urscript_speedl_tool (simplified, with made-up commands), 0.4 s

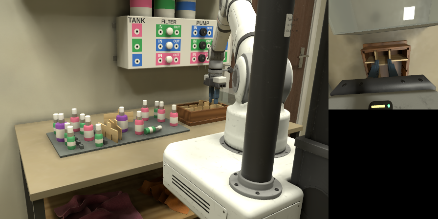R 244 308 1297, 1 100 0, 50 0 -86, 23. Base. Camera 382, 0 26 96, 100 -2 0

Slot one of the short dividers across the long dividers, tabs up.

speedl(in_tool([0.001, -0.001, 0.002, -0.02, -0.01, 0.00]), a=5)
rq_move(167)
set_base([0.000, 0.000, 0.000])
